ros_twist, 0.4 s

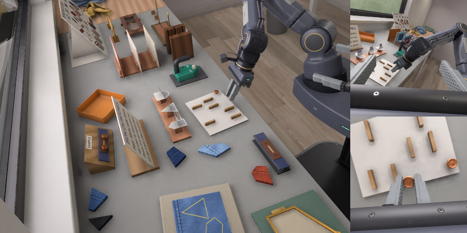R 425 -268 54, 39 -12 -91, -30 -95 0, 18. L 345 53 318, 22 -97 -7, -94 -24 24, 110. Camera 1012 494 826, -31 -68 -66, -85 51 -13

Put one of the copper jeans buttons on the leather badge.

right_twist: {linear: {x: 0.026, y: 0.151, z: 0.049}, angular: {x: 0.00, y: 0.01, z: 0.65}}
right_gripper: {position: 0.000}
left_twist: {linear: {x: 0.000, y: 0.000, z: 0.000}, angular: {x: 0.00, y: 0.00, z: 0.00}}
left_gripper: {position: 0.110}
